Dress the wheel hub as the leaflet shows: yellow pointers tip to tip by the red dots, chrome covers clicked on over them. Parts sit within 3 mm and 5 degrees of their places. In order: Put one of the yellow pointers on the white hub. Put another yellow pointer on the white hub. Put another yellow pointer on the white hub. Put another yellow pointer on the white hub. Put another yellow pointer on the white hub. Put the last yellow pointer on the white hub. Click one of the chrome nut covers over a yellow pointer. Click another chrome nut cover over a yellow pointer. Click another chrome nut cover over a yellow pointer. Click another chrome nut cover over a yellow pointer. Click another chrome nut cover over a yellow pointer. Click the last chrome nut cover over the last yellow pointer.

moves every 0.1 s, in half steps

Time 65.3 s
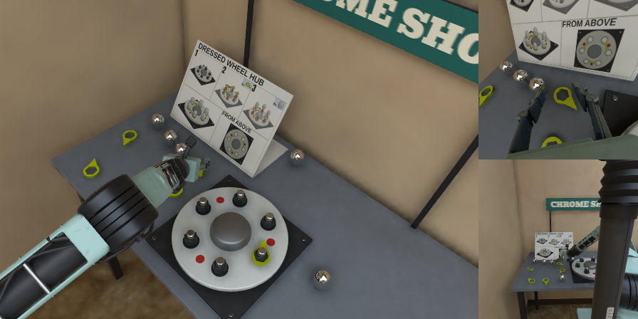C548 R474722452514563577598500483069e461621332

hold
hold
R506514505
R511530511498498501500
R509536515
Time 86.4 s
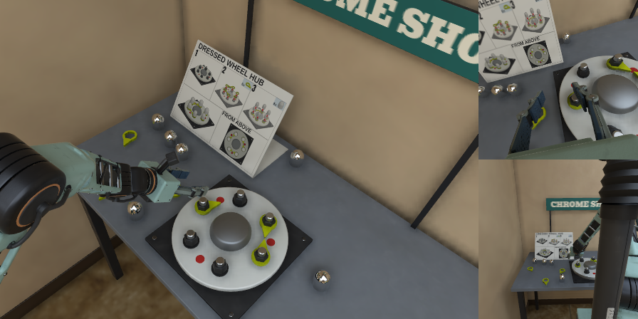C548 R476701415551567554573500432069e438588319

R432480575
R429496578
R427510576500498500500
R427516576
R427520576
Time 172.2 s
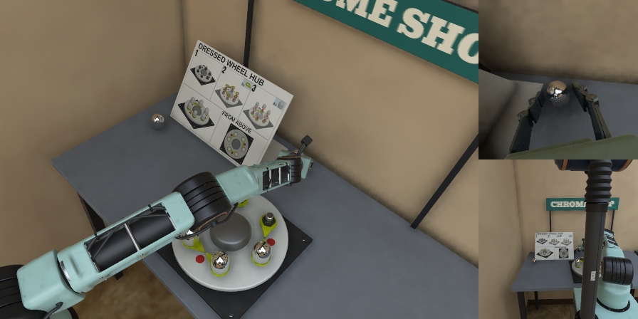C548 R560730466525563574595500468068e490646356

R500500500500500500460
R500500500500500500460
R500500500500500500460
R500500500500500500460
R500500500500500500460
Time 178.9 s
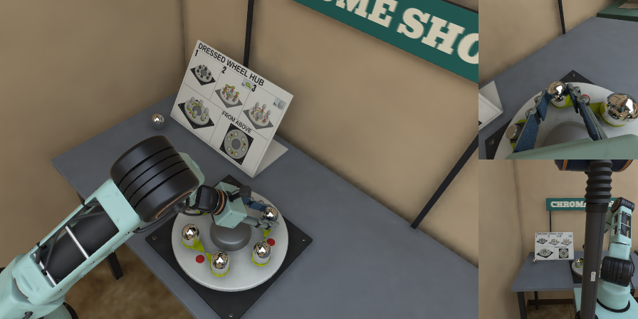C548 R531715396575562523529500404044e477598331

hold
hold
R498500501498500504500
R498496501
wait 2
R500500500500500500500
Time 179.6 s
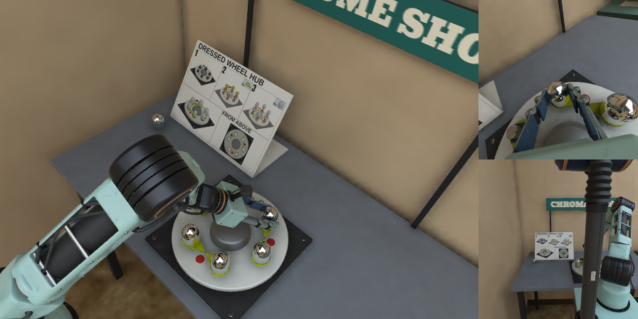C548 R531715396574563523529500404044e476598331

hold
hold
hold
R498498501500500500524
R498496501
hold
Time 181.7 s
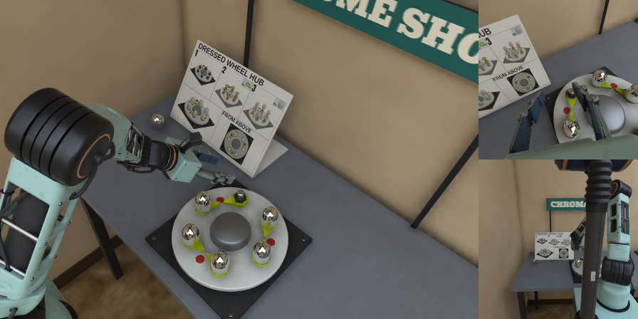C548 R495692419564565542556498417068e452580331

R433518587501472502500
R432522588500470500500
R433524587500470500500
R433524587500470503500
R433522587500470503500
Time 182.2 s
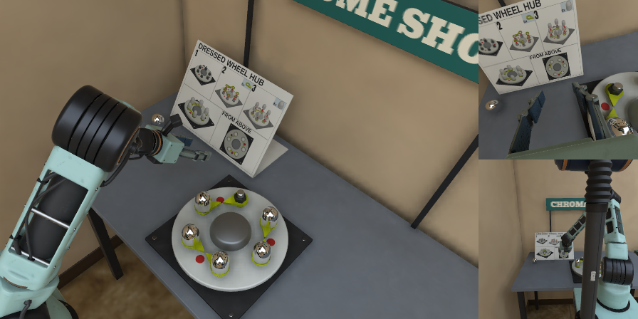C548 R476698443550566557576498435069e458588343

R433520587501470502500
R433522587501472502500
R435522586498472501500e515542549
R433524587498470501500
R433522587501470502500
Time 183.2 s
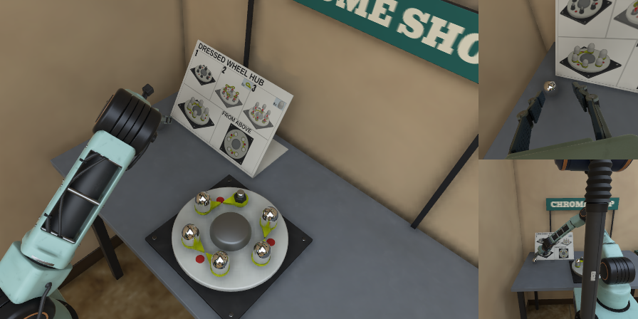C548 R440711489514568572598499481069e458610371

R468530553501484502500
R483524533503490500500
R495516519
R502510509
R502504503500500500500
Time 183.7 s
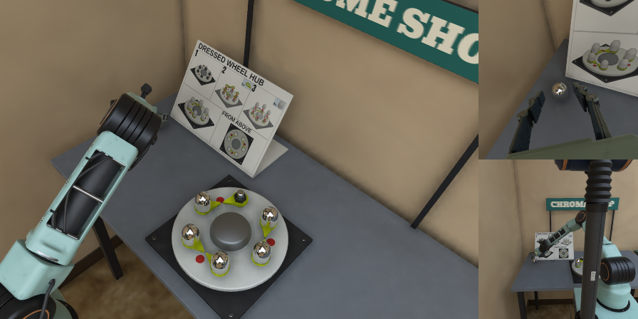C548 R436716496510567574599500487069e456618377

hold
hold
hold
R500516507
R501532517
R501542522
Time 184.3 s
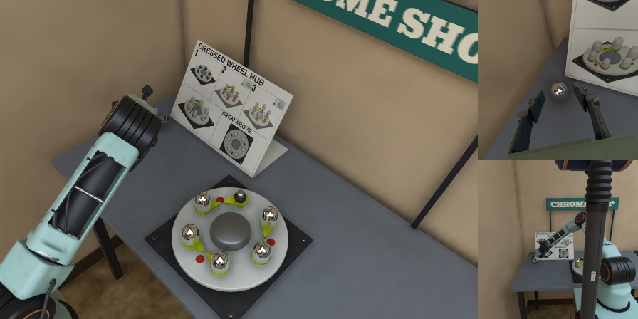C548 R437718497510567573599500487068e456621379

R501542522
R502536519
R501530517
R501522512
R502514506
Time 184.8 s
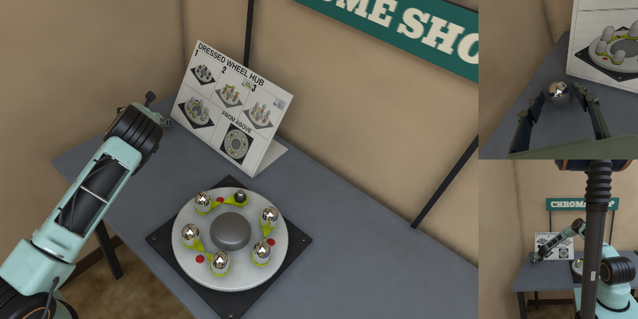C548 R437729502509567573599500487069e455630384

R502506503
hold
hold
R500500500500500500460
R500500500500500500460
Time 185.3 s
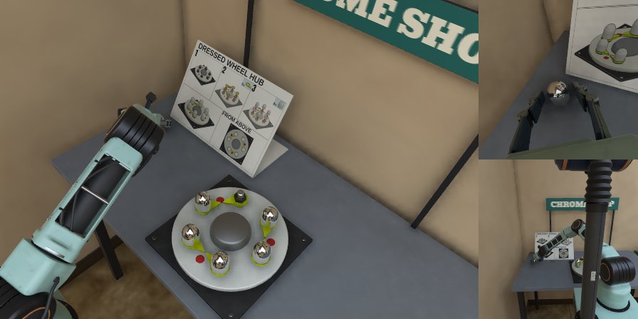C548 R437729503510567573599500487068e455631384

R500500500500500500460
R500500500500500500460
R500500500500500500460
R500500500500500500490
R500500500500500500490
R500500500500500500490
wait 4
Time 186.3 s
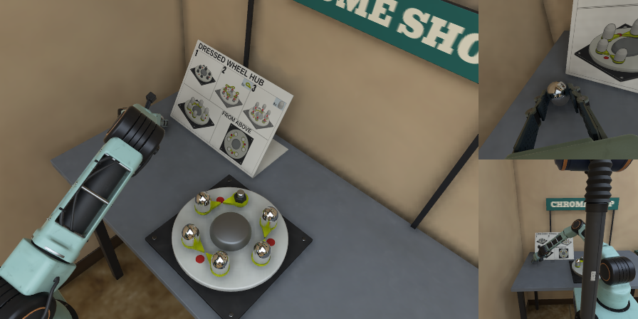C548 R437729503510567573599500487044e455631384

R502482496
R507464490
R524448472500506500500
R539444455500510500500
R551450438500512500500
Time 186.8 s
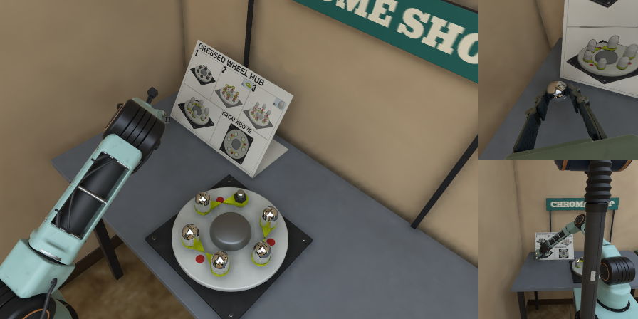C548 R442720497513567573599500484044e458622378

R559460426500514500500
R564470423498516501500
R566476422498516501500
R567484420500516500500
R569486419500518500500
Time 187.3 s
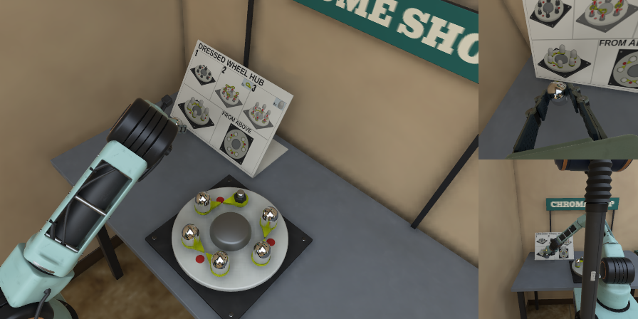C548 R459711476522567571595500470044e466609363

R568488417498518501500
R566488419498516501500
R566488419500516500500
R567488420500518500500
R567488420500518500500
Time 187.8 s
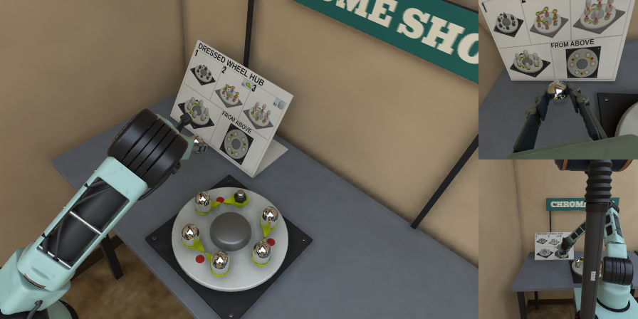C548 R478708454533567567589500455044e472600346

R568488417499518498500
R566488419499516498500
R566488419498516501500
R568488417498518501500
R569488419499518498500
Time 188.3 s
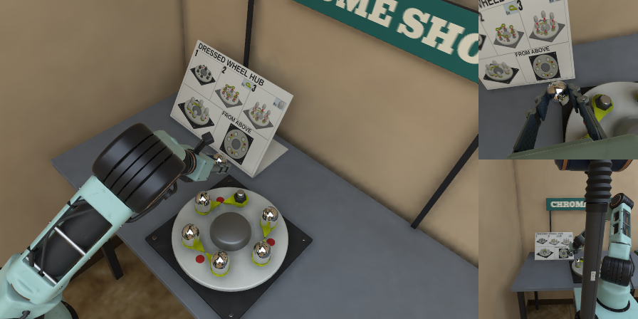C548 R496704432543567560581500442044e472593330

R564492423500516500500
R556498429500514500500
R544502446500512500500
R530506464499508498500
R518508481499506498500
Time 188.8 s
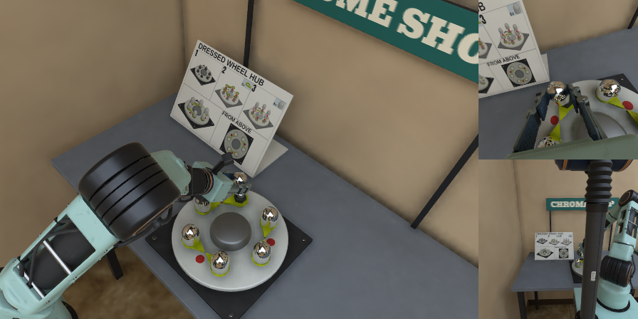C548 R510704416550567555574500433044e472591320

R508508491
hold
R502502499
hold
R500500500
hold
R500504500
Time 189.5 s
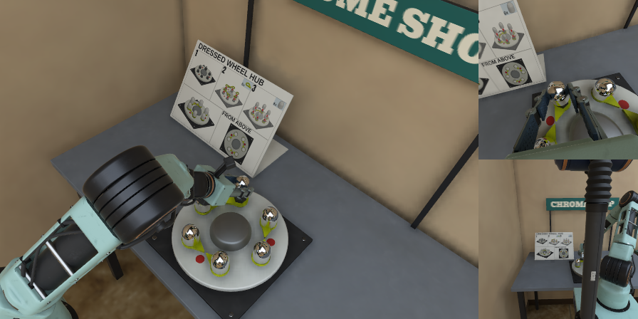C548 R511705415551567554573500432044e473591319

R498510501
R498512501
R497512500498500501500
R499512498
R500510500
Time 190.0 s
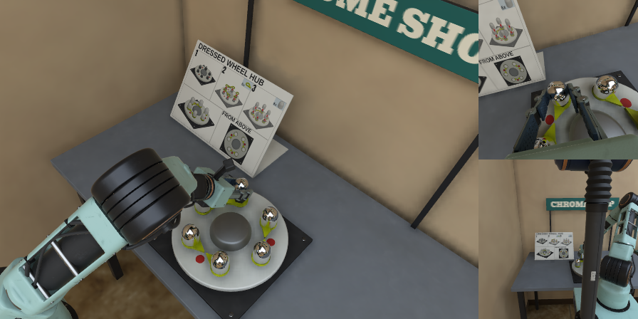C548 R511708415551567554573499432044e475593320

R500510500
R498510501
R498512501
R500512500
R502510499
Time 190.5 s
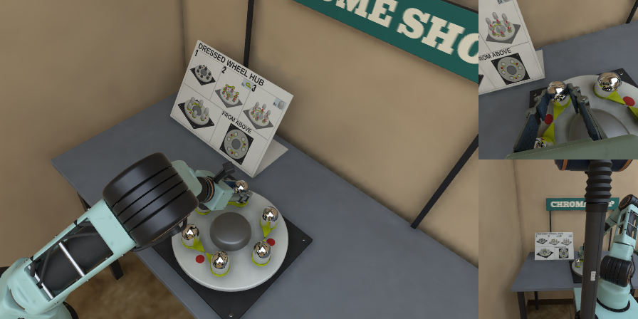C548 R511711415551567554573499432044e478596321

R500510500
R500512500
R500512500
R500510500
R500510500
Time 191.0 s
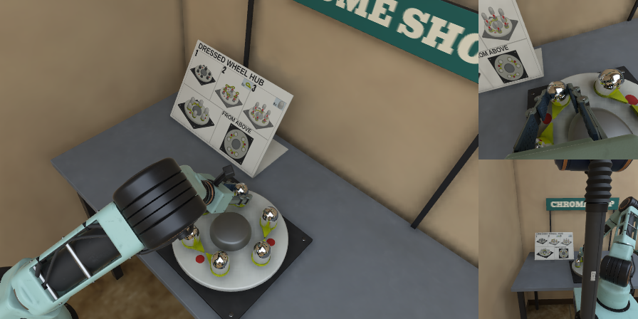C548 R511714415551567554573499432044e480599321

R500512500
R500514500
R500518500
R500524500
R500528500
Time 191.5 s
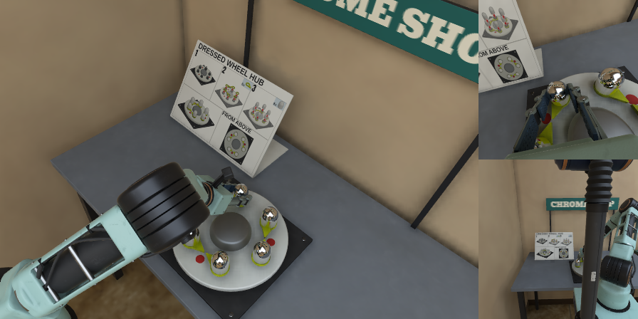C548 R511715414552566555573499432044e482600321

R502502503500500500500
R501502502498500504500
hold
hold
hold
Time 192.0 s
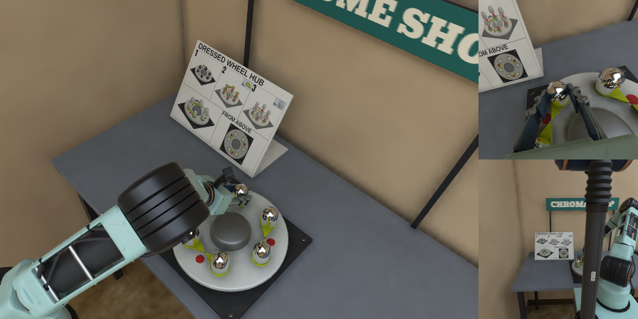C548 R511715414551567554574499432044e481600321

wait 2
R500498503498500501500
R500496503
hold
R500494500
hold
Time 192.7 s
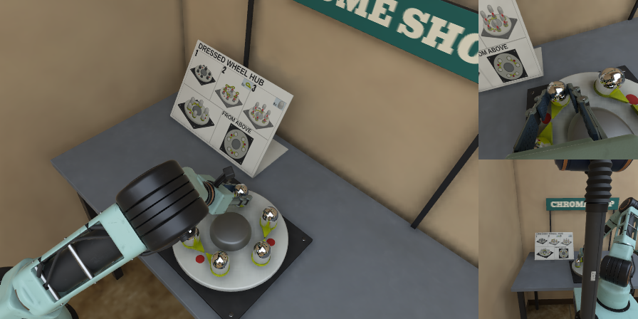C548 R511715414550567554574499432044e481599321

hold
R500500500
hold
hold
hold
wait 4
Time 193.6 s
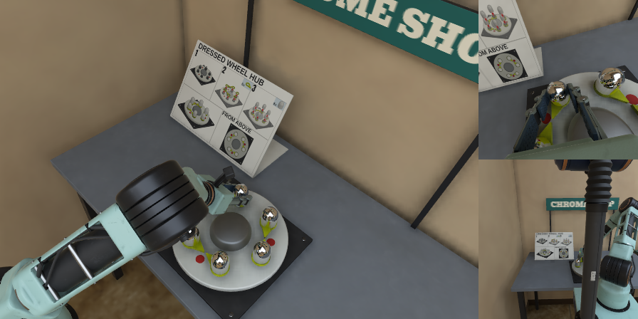C548 R511715414550567554574499432044e481599321

R500500500500500500524
R500498500
R500496500
R500496500
hold
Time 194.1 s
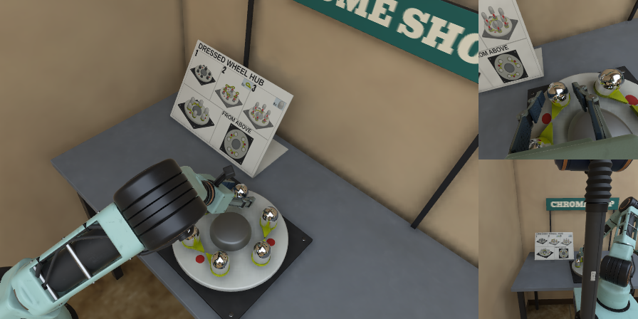C548 R511714415550567554574499432068e480599321

hold
R497498500
R495486496
R490468490
R484444482
R477428477
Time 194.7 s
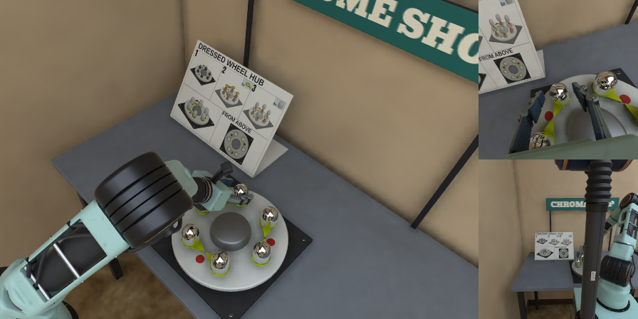C548 R509707412550567554574499432069e474592319

R475416474
R475412474
R476418476
R480428477
R485448484
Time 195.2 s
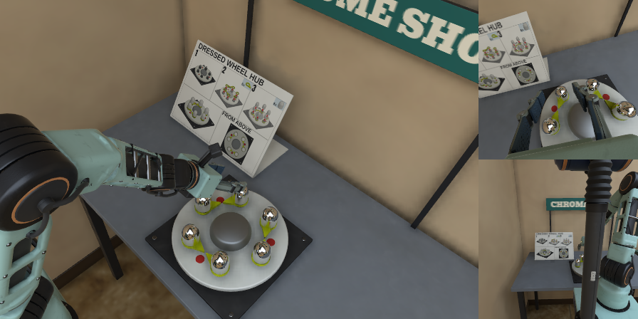C548 R502685405550567554574499432068e444574312

R490464490
R495478494
R496488495
hold
hold
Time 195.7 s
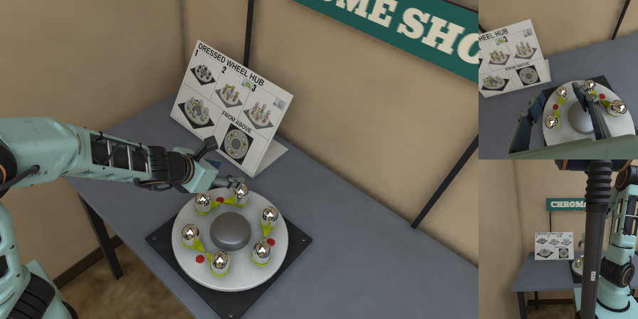C548 R500680404550567554574499432068e432571312

hold
hold
hold
hold
hold
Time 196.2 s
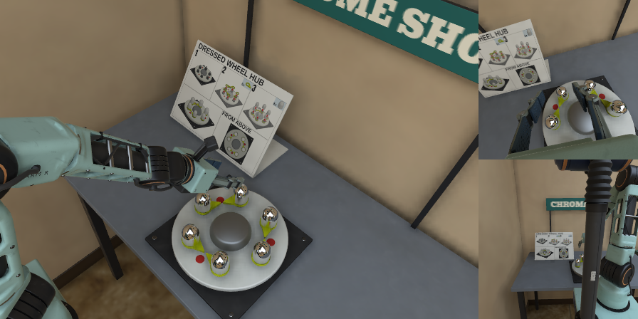C548 R500680404550567554574499432068e433571312

hold
hold
hold
hold
hold
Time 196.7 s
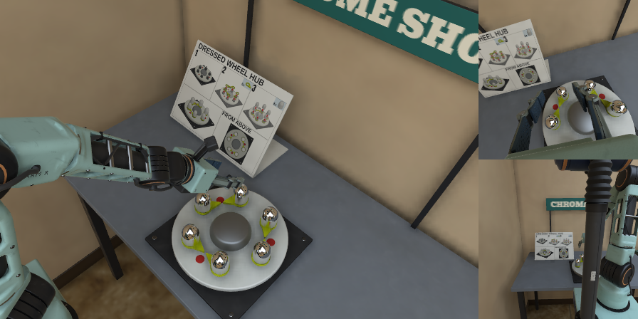C548 R500680404550567554574499432068e433571312

done
